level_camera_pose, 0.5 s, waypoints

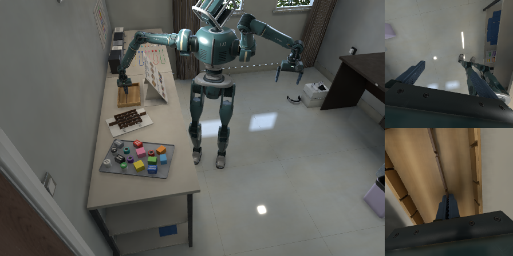R -550 1149 1679, 1 100 0, -98 1 -18, 3. L 562 768 1240, 0 100 0, -98 0 21, 110. Base. Camera 1984, 0 68 73, 100 0 0
R363787670501600500402501482003 L641692560500600500402500521110 B500500500

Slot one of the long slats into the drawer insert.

R363788670501600500402501482000
